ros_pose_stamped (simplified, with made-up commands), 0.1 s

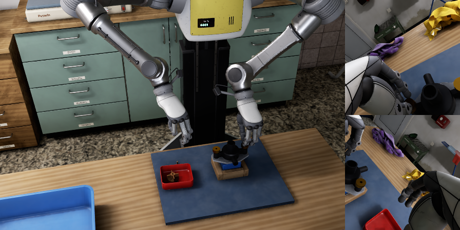R 591 -229 199, 0 0 -100, 92 39 0, 59, tips 12 13 134, 26 88 135, 7 89 135, -11 43 71. L 602 2 145, -1 -2 -100, -97 -24 1, 7, tips 17 -39 134, 26 -62 135, 7 -62 136, -11 -43 71. Base. Camera 1642 -366 1061, -80 9 -59, 13 99 -3
right_pose: {position: {x: 0.5910, y: -0.2290, z: 0.1990}, orientation: {x: -0.554, y: -0.832, z: -0.002, w: 0.000}}
right_gripper: {position: 0.0592}
right_thumb: {thumb_x: 0.0125, thumb_y: 0.0134, thumb_z: 0.1338}
right_index: {index_x: 0.0257, index_y: 0.0884, index_z: 0.1353}
right_middle: {middle_x: 0.0069, middle_y: 0.0892, middle_z: 0.1353}
right_ring: {ring_x: -0.0108, ring_y: 0.0433, ring_z: 0.0710}
left_pose: {position: {x: 0.6023, y: 0.0021, z: 0.1447}, orientation: {x: 0.788, y: -0.616, z: 0.001, w: 0.010}}
left_gripper: {position: 0.0068}
left_thumb: {thumb_x: 0.0167, thumb_y: -0.0392, thumb_z: 0.1344}
left_index: {index_x: 0.0259, index_y: -0.0624, index_z: 0.1350}
left_middle: {middle_x: 0.0067, middle_y: -0.0620, middle_z: 0.1356}
left_ring: {ring_x: -0.0107, ring_y: -0.0431, ring_z: 0.0715}
base: {forward: 0.0000, left: 0.0000, turn_left: 0.000}

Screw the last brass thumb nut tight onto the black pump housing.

right_pose: {position: {x: 0.5909, y: -0.2298, z: 0.1989}, orientation: {x: -0.554, y: -0.832, z: -0.002, w: 0.000}}
right_gripper: {position: 0.0594}
right_thumb: {thumb_x: 0.0121, thumb_y: 0.0133, thumb_z: 0.1338}
right_index: {index_x: 0.0257, index_y: 0.0885, index_z: 0.1351}
right_middle: {middle_x: 0.0069, middle_y: 0.0891, middle_z: 0.1353}
right_ring: {ring_x: -0.0108, ring_y: 0.0433, ring_z: 0.0711}
left_pose: {position: {x: 0.6017, y: 0.0003, z: 0.1438}, orientation: {x: 0.924, y: -0.383, z: 0.002, w: 0.003}}
left_gripper: {position: 0.0072}
left_thumb: {thumb_x: 0.0165, thumb_y: -0.0396, thumb_z: 0.1337}
left_index: {index_x: 0.0261, index_y: -0.0628, index_z: 0.1352}
left_middle: {middle_x: 0.0068, middle_y: -0.0625, middle_z: 0.1355}
base: {forward: 0.0001, left: 0.0000, turn_left: 0.000}
